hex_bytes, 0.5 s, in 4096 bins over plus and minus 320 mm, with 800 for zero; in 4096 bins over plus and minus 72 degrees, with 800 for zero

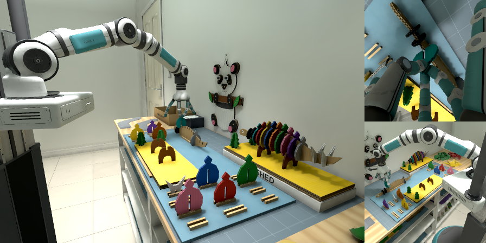R -8 228 1162, 0 100 -2, 39 -2 -92, 2, tips 0 -8 146, 100 -32 140, 6 8 146, -6 8 146, -89 -29 145. Base. Camera 371, 0 22 97, 100 1 0

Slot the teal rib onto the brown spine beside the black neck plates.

801804851800800800F68800800800800800800800800800800800800800800800800800800
